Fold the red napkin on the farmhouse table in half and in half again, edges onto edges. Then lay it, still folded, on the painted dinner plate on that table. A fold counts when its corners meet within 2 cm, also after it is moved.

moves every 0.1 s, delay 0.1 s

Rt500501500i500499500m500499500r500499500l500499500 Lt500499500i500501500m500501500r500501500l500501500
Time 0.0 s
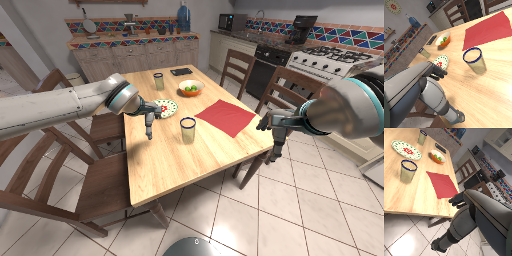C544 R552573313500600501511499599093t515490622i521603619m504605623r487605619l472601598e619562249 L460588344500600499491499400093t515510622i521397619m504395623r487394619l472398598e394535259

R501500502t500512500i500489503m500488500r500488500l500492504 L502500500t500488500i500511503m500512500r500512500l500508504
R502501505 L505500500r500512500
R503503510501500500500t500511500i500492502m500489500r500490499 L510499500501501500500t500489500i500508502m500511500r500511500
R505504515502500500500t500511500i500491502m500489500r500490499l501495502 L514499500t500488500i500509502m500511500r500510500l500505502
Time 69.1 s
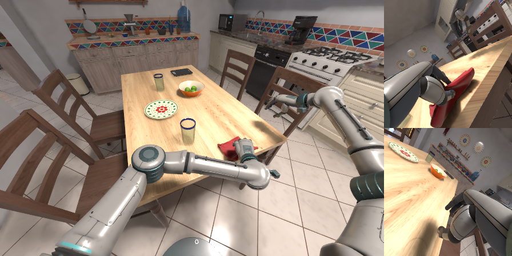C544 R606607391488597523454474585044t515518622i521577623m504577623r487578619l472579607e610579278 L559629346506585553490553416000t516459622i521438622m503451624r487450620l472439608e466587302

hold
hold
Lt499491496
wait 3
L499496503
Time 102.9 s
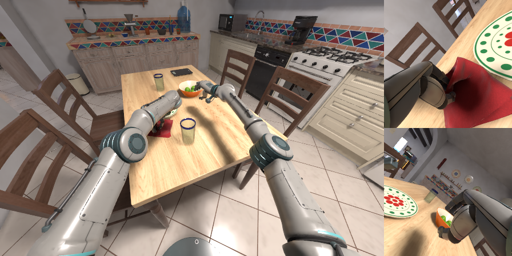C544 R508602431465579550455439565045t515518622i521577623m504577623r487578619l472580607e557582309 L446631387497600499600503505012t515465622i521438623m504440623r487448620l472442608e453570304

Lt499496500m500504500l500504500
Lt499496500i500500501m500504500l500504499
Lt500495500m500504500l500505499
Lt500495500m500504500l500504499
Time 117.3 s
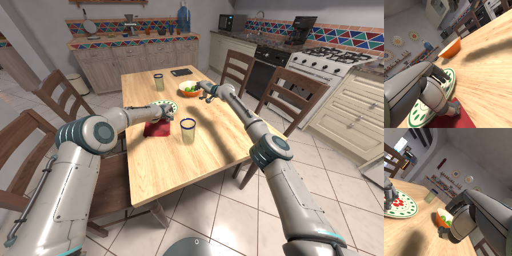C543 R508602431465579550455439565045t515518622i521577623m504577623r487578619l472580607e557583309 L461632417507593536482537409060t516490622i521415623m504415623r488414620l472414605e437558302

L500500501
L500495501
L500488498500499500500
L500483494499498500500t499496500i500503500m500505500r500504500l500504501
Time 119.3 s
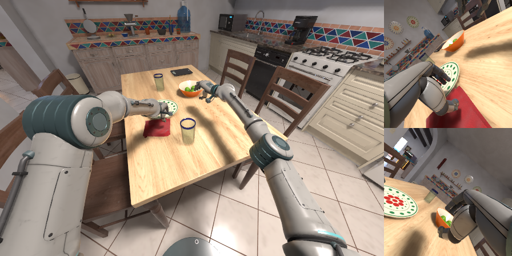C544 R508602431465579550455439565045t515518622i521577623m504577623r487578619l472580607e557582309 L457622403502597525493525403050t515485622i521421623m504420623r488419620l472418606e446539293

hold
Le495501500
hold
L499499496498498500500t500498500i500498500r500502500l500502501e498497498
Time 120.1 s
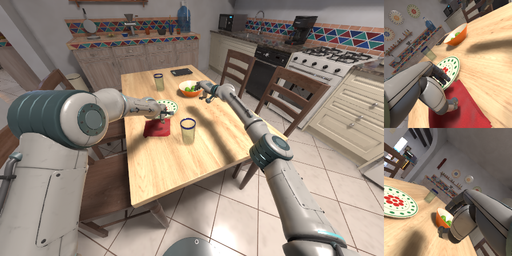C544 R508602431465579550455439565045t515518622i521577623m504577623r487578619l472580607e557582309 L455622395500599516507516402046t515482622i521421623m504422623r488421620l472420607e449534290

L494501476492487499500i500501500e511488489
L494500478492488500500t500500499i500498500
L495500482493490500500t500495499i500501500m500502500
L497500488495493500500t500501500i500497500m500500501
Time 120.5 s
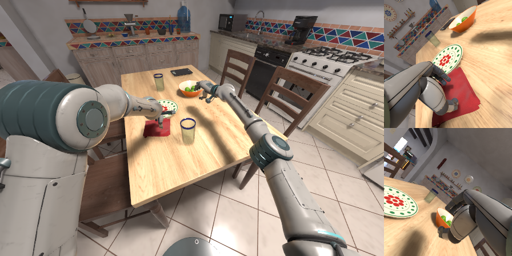C544 R508602431465579550455439565045t515518622i521577623m504577623r487578619l472580607e557582309 L453622386499600505525505403045t515481621i521420623m504422623r488421620l472420607e453530285

L499500494t500497500i500501500m500501500
Lt500503501m500499500
Li500501500
Li500501500
L500501501501501500500t500503500i500499500m500498500r500498500l500498500
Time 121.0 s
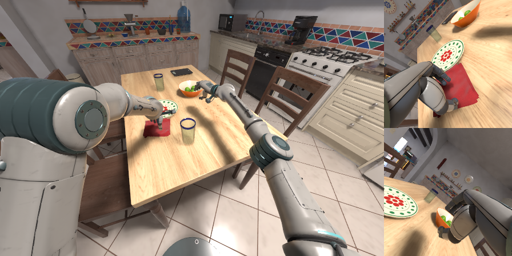C544 R508602431465579550455439565045t515518622i521577623m504577623r487578619l472580607e557582309 L453622384499600503527503404046t515483622i521421623m504422623r488421620l472420607e453529285

L502503503502504500500m500498500
L503505505504507500500
L505507508506510500500
L505509509507513500500
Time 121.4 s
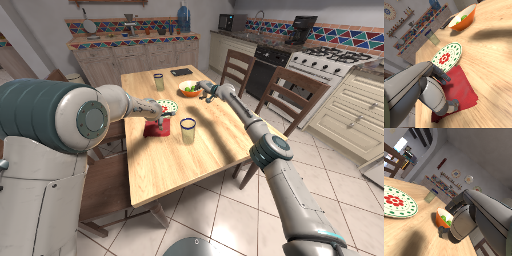C544 R508602431465579550455439565045t515518622i521577623m504577623r487578619l472580607e557582309 L454624386499600509518509402050t515485622i521420623m504420623r488419620l472418606e453530286

L505509510507514500500
L505509510507513501500
L506509509507513501500
L505508508507512500500
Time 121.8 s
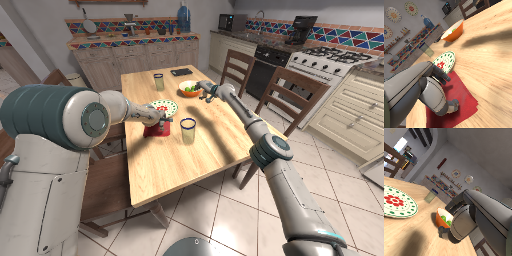C544 R508602431465579550455439565045t515518622i521577623m504577623r487578619l472580607e557582309 L456628391501598519497519402050t515485622i521420623m504420623r488419620l472418606e450534289

L503509506505509500500
L502509504503505500500
L501509502
L500508501
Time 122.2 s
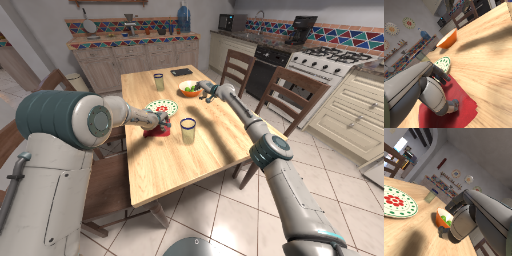C544 R508602431465579550455439565045t515518622i521577623m504577623r487578619l472580607e557582309 L458631393503597524488524404050t515485622i521420623m504420623r488419620l472418606e449537292

L500507500
L500505500
hold
hold
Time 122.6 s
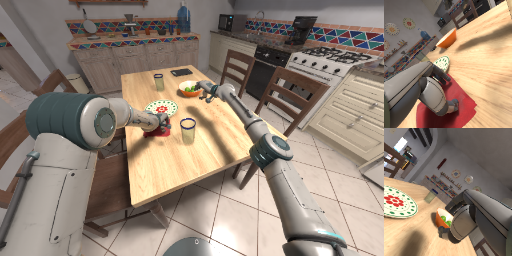C543 R508602431465579550455439565045t515518622i521577623m504577623r487578619l472580607e557582309 L457633393503597524489524404049t515484622i521420623m504420623r488419620l472418606e450538293

L500504497500501500500t500502500
L499504493500502500500
L499504488500502500500
L499503484500503500500t500505501
L499502482500503500500t500507502
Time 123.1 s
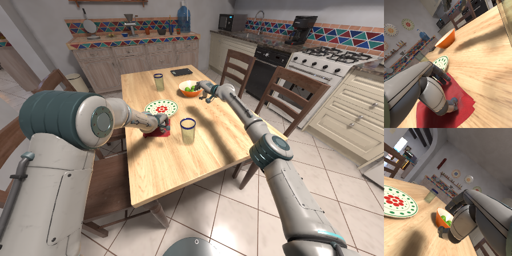C544 R508602431465579550455439565045t515518622i521577623m504577623r487578619l472580607e557582309 L457633390503597524486524404046t515481621i521420623m504420623r488419620l472418606e450536291

L498503482500503500500t501508502
L498503482499504500500
L497504481499504500500t501508501e500492494
L495504480500503500500t500509501e501492493
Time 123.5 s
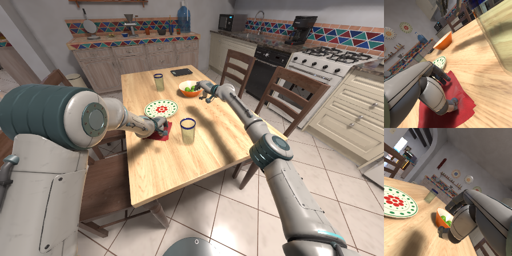C544 R508602431464579550455439565045t515518622i521577623m504577623r487578619l472580607e557582309 L457633382505597524481524405047t515482622i521420623m504420623r488419620l472418606e449531287

L493504479500504500500t500509501e496492493
L491504479499504500500t500510501
L490504479499504500500
L490504480499504500500t500510501
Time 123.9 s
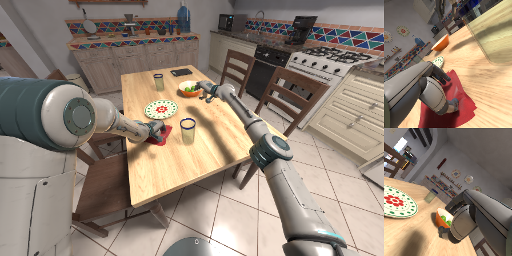C544 R508602431464579550455439565045t515518622i521577623m504577623r487578619l472580607e557583309 L454633375506597524476525406048t516483622i521420623m504420623r488419620l472418606e448528285

L489504480500504500500
L489504482500504500500t499509501
L488505484499505500500
L488505485499505500500
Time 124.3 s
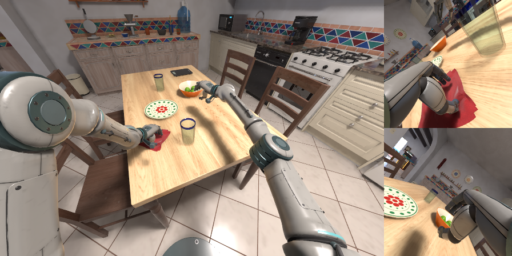C544 R508602431464579550455439565045t515518622i521577623m504577623r487578619l472580607e557583309 L450633366507597523470525408050t516485622i521420623m504420623r488419620l472418606e440525281

L488505486500504500500t499508500
L490504489500503500500
L493504492499503500500t498508500
L496500495t499507500
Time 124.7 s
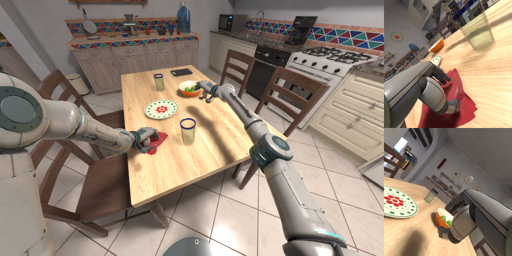C544 R508602431464579550455439565045t515518622i521577623m504577623r487578619l472580607e557583309 L446633361509597523465524410051t516485622i521420623m504420623r488419620l472418606e435524279

L497495498500500500500t499505500
L499489499500499500500t500502499
L500485498499498500500t500497500
L499488494496494501500t500495500
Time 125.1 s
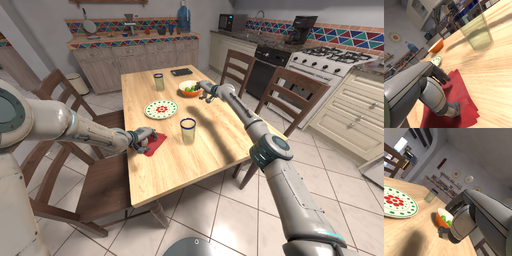C544 R508602431465579550455439565045t515518622i521577623m504577623r487578619l472580607e557582309 L445629360509597522465523409055t515490621i521420623m504420623r488419620l472418606e434521275

L497492491493491501500t500496501
L497494490492489502500
L497496489492488502500
L497496489491487502500
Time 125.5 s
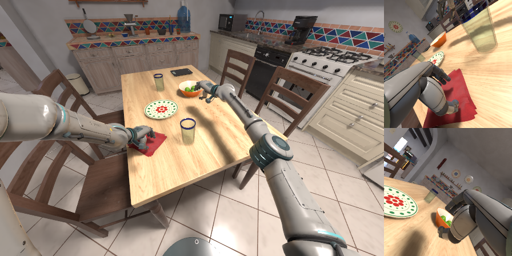C544 R508602431465579550455439565045t515518622i521577623m504577623r487578619l472580607e557582309 L444626356504599513478514404051t515485622i521420623m504420623r488419620l472418606e437517270

L497496489491487502500
L497497491493490502500
L498498493494493501500
L499499496497496501500
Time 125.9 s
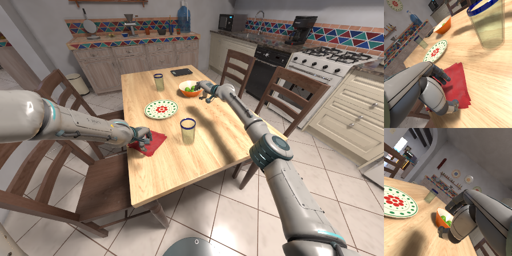C544 R508602431465579550455439565045t515518622i521577623m504577623r487578619l472580607e557582309 L442625351500600502494502400050t515485622i521420623m504420623r488419620l472418606e432516266

hold
hold
hold
hold
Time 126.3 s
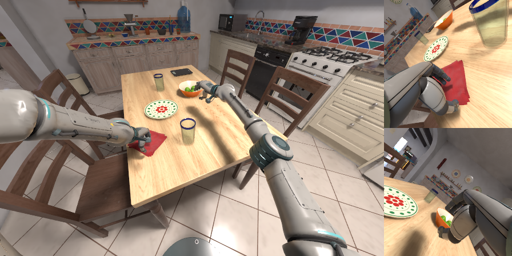C544 R508602431465579550455439565045t515518622i521577623m504577623r487578619l472580607e557582309 L442625350500600500497500400050t515485622i521420623m504420623r488419620l472418606e433515265

hold
Le500500500
Le503500500
Le505500500
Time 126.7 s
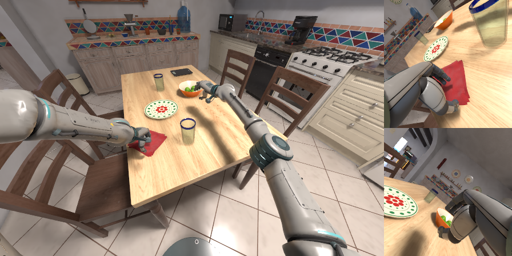C544 R508602431465579550455439565045t515518622i521577623m504577623r487578619l472580607e557582309 L442625350500600500497500400050t515485622i521420623m504420623r488419620l472418606e434515265

Le504499500
Le503499501
L500500500e503500501
Le503500500
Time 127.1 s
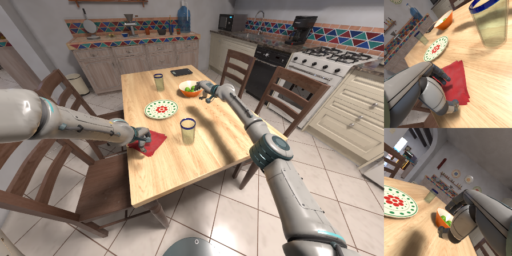C544 R508602431465579550455439565045t515518622i521577623m504577623r487578619l472580607e557582309 L442625350500600500497500400050t515485622i521420623m504420623r488419620l472418606e435515266

Le503500500
hold
Le503500500
hold
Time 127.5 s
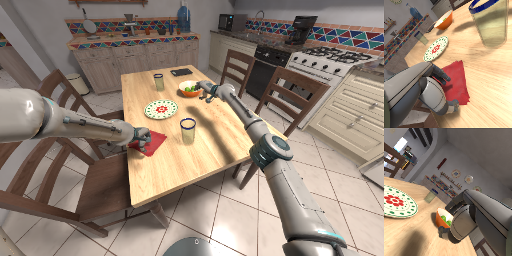C544 R508602431465579550455439565045t515518622i521577623m504577623r487578619l472580607e557582309 L442624350500600500497500400050t515485622i521420623m504420623r488419620l472418606e437515266

Le503500500
hold
Le503500501
hold
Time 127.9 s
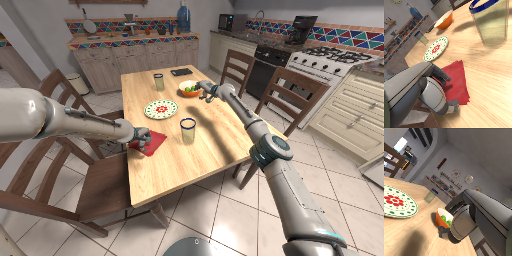C544 R508602431465579550455439565045t515518622i521577623m504577623r487578619l472580607e557582309 L442624350500600500497500400050t515485622i521420623m504420623r488419620l472418606e438515266

Le504500501
L501500500500500499500t500497500m500504500r500504500l501504501
L501500499501499500500t500496500i500501500m500505500r500505500
L500500497503496502500
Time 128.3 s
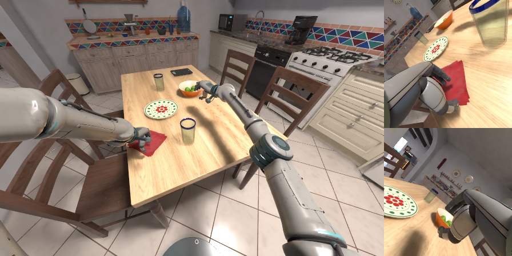C544 R508602431465579550455439565045t515518622i521577623m504577623r487578619l472580607e557582309 L442624350500600501498501400047t515483622i521420623m504423623r488422620l473421607e438515265

L499500495506492505500t500497500l500502500e501497494
L499499493509490506500e497497493
L498500490510488507500e501497495
L499499491511488508500i500497500e509498498
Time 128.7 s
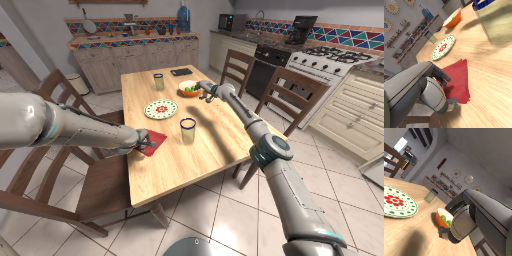C544 R508602431465579550455439565045t515518622i521577623m504577623r487578619l472580607e557582309 L441624348490599512511513402043t515481622i521421623m504425623r488424620l473423607e439514263

L499500492511487508500t501494499i500500499m500502500
L499500492511487508500t500499500i500501500m500499500
L499501492511487508500i500503500m500499500
L500501492511487508500i500505500m500499500
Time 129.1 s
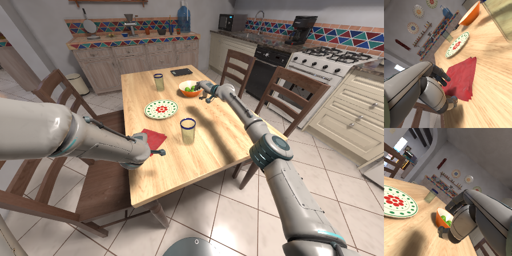C544 R508602431465579550455439565045t515518622i521577623m504577623r487578619l472580607e557582309 L440624344475593525527532409041t515478622i521421623m504425623r488424620l473423607e449514264

L500501492511487508500i500504500e528508510
L499500492511487508500t500501500e516510513
L498502492511487508500e512512517
L498504493511487507500e515515520
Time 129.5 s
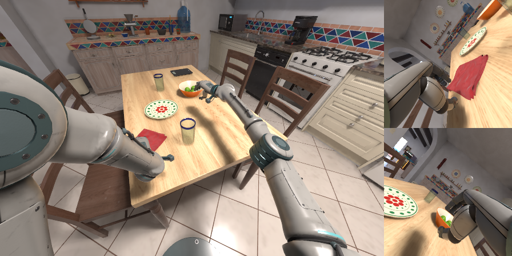C544 R508602431465579550455439565045t515518622i521577623m504577623r487578619l472580607e557582309 L439624341458584534539550423040t515480622i521425623m504425623r488424620l473423607e458518270

L500509493510488507500e517519523
L501514493509489506500e516523525
L500514494507491505500e512521521
L500511495505494504500e508517516
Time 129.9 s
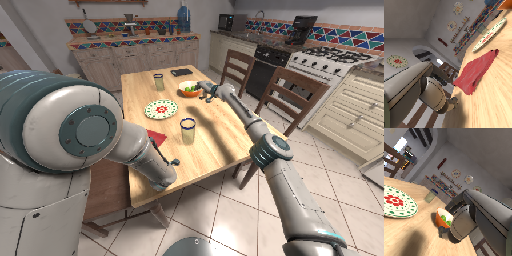C544 R508602431465579550455439565045t515518622i521577623m504577623r487578619l472580607e557582309 L439628338445575537545564437040t515480622i521425623m504425623r488424620l473423607e464527279

L501506497
hold
hold
hold
L500499502498501498500t500497500i500503500m500504500r500504500l500503501
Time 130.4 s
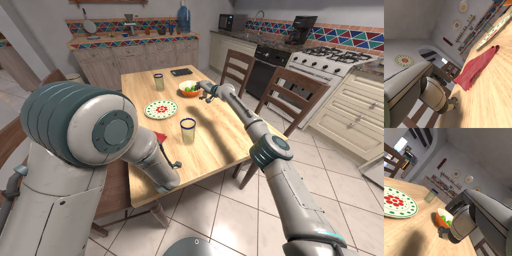C544 R508602431465579550455439565045t515518622i521577623m504577623r487578619l472580607e557582309 L439630337443573537545566440040t515480622i521425623m504425623r488424620l473423607e465529282

L501497504495503495500t500495499m500501500e477490498
L503495506492506493500t500497500i500503500m500503500e461485495
L503494508491508491500t500496499i500504500e456484490
L504493509490509490500t500500501i500501500e457485486
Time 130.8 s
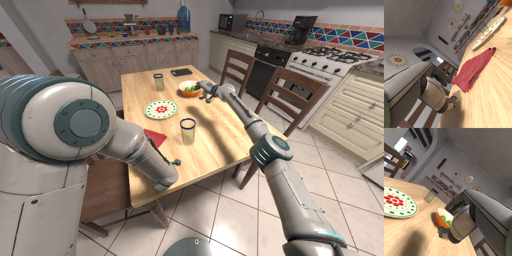C544 R508602431465579550455439565045t515518622i521577623m504577623r487578619l472580607e557583309 L440628339451581533546556431034t515476622i521428623m504427623r488428620l472426608e451524279

L504492509489509489500t500501500e457486484
L504493509489509489500t500501500
L504494510489509489500i500499500
L504494510489509489500
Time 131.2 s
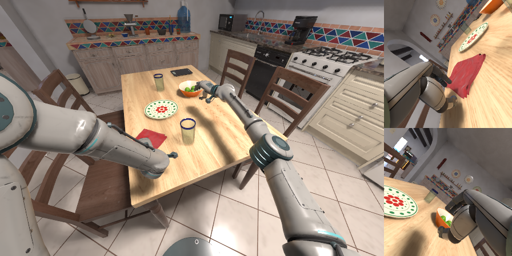C544 R508602431465579550455439565045t515518622i521577623m504577623r487578619l472580607e557583309 L442626343469592524544536418033t515476622i521429623m504428623r488428620l473426608e433520273

L504494510489509489500
L502497510490509489500
L500502511490509489500
L498509512490509490500
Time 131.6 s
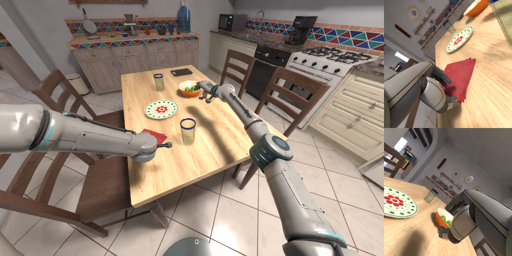C544 R508602431465579550455439565045t515518622i521577623m504577623r487578619l472580607e557583309 L444625346486598513537518409033t515476622i521428623m504428623r488428620l473426608e422521269

L497515512491508491500
L498515508494505494500
L499512503
L500510500
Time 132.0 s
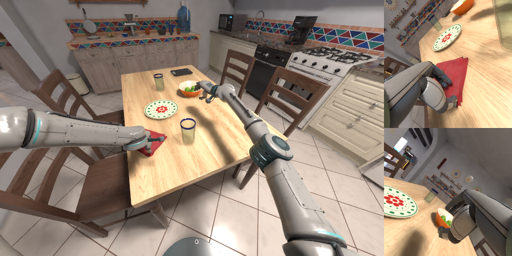C544 R508602430465579550455439565045t515518622i521577623m504577623r487578619l472580607e557583309 L444630350499600501528501404033t515476622i521428623m504429623r488428620l473426608e413526270

L500509500500500500500
L500508500
L500506501
hold
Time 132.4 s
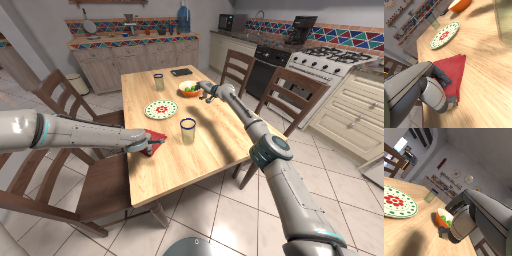C544 R508602431465579550455439565045t515518622i521577623m504577623r487578619l472580607e557583309 L444635350500600501528501404033t515476622i521428623m504429623r488428620l473426608e413528273

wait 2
Lm500499500
hold
L500502500
L499503500
hold
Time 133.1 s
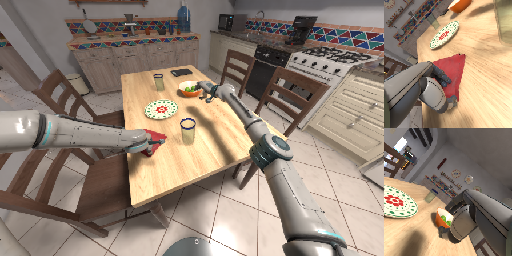C544 R508602431465579550455439565045t515518622i521577623m504577623r487578619l472580607e557583309 L444635351500600501528501404033t515476622i521429623m504429622r488428620l473426608e413529274

Lt500501501
hold
Lm500498501
hold
L500503500501500500500
L500503500503500500500t500499500i500501500m500499500r500504500l500504500
Lt500495499i500504500m500501500r500506500l500507500
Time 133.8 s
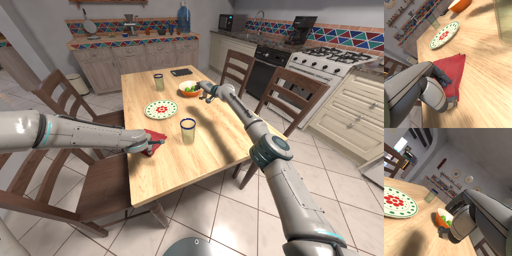C544 R508602431465579550455439565045t515518622i521577623m504577623r487578619l472580607e557583309 L444635351500600501528501404033t515476622i521429623m504428623r488428620l473426608e413529274

L499503502501500501500t501490497i500506499m500503499
L498503503t501487497i500507499m500504499r500503500
L499503503501500500500i500506499m500504499r500502500l500502500
L499502503501500500500r500502500
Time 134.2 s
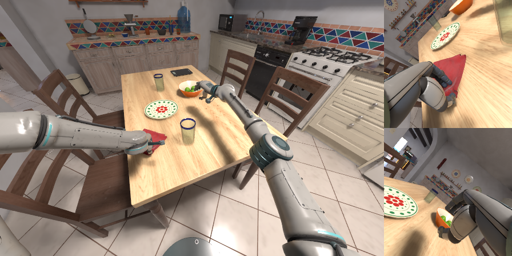C544 R508602431465579550455439565045t515518622i521577623m504577623r487578619l472580607e557583309 L444635351499600504528504404018t516466620i521435622m504432622r488434620l472433608e413529274

L499501502t500496499i500504499m500502500r500503500l500502500
L499501502501500500500m500502500l500502500
L499501503i500503500r500502500l500502500
L499501503501500501500t500498500l500502500
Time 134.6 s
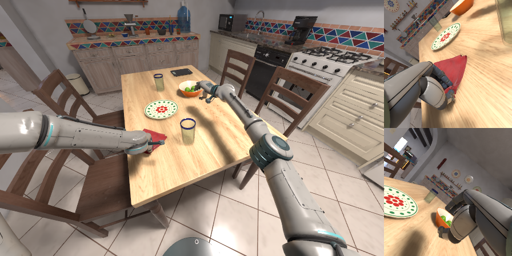C544 R508602431465579550455439565045t515518622i521577623m504577623r487578619l472580607e557583309 L443635353499600505528506404010t516462619i521439622m504435621r488437620l472435608e413529274

L499501503501500501500i500502500m500501501r500502500
L500501503t500497500l500502500
L499501503i500502500m500502501r500502500l500502500
L499501502t500497499i500502500m500501500r500502500l500502500
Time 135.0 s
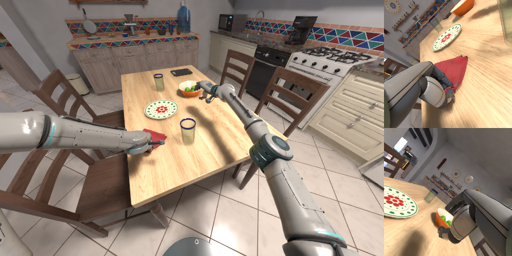C544 R508602431465579550455439565045t515518622i521577623m504577623r487578619l472580607e557583309 L443635354498600506528507404006t516460619i521441622m504437622r488439620l472437608e413530275

L499501502t501497499i500503499m500501500r500503500l500502500
Lt501496499i500504499m500502500r500504500l500503500
Lm500502500l500503500
Lt500496499
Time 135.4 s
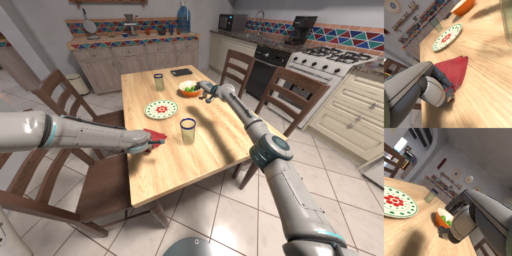C544 R508602431465579550455439565045t515518622i521577623m504577623r487578619l472580607e557583309 L443635354498600506528507404002t516458619i521443622m504440622r488443620l472440608e413530275

Lt500496499m500502500
L500498500t500495499i499504499r500501500l500501500
L500495500m500502500l500501500
L500491500m500502500r500502500l500502500
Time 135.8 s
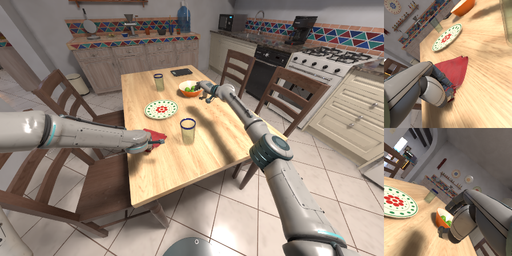C544 R508602431465579550455439565045t515518622i521577623m504577623r487578619l472580607e557583309 L443635354498600506528507404001t516457619i521443622m504441622r488444620l472442608e413529275

L500488501t501494498i500505498m500503499
L500487503501500500500l500502500
L498486506r500501500
L498486508502500500500
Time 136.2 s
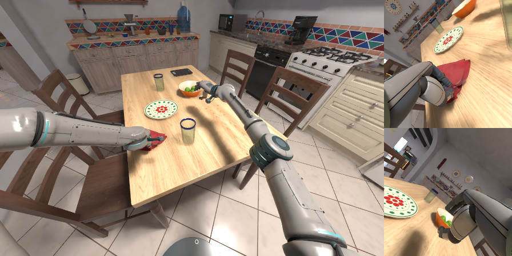C544 R508602431465579550455439565045t515518622i521577623m504577623r487578619l472580607e557583309 L443630355498600507528507404000t516457619i521442622m504442622r488446620l472444607e414527272

L497487509502500501500i500506499m500502500
L497488511503500501500
L497491511503500501500
L497494510i500506498m500502499r500501500
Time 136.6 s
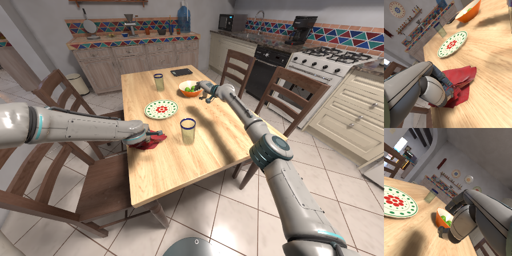C544 R508602431465579550455439565045t515518622i521577623m504577623r487578619l472580607e557583309 L441625359497599510528511404000t516457619i521443622m504442622r488446620l472445607e414526271

L498496509502500500500t500493498m500503499l500501500
L499498505502500500500i499506498
hold
hold
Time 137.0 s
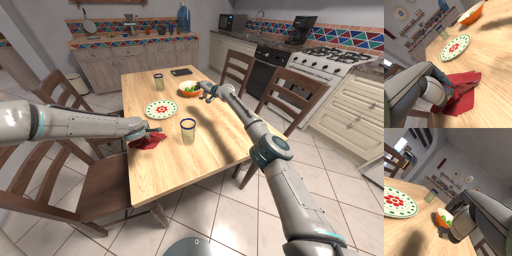C544 R508602431465579550455439565045t515518622i521577623m504577623r487578619l472580607e557583309 L441623363497599513527514405000t516457620i521442622m504443622r488447620l472445607e414526272

L502503498
L504506495
L506509493
L507510491
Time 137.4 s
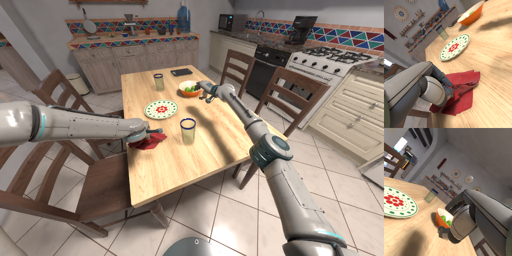C544 R508602431465579550455439565045t515518622i521577623m504577623r487578619l472580607e557583309 L442624361496599513527514405000t516457620i521442622m504443622r488447620l472446607e415527272

L506511491499500500500
L504511491498500500500
L502510493497500499500
L501509496
